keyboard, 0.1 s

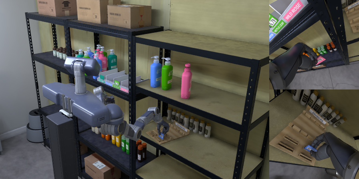R 207 1083 1818, -9 99 -5, 86 10 50, 12, tips 15 33 124, 24 60 125, 6 60 125, -10 40 66, -21 39 60. L -189 955 1959, 2 100 3, -52 3 -85, 0, tips 15 -40 124, 23 -54 125, 6 -53 124, -10 -43 56, -22 -42 51. Base. Camera 1139, 0 37 93, 100 0 0

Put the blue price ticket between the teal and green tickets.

R> x4 thumb 0 3 0 index 0 -4 0 middle 0 -4 0
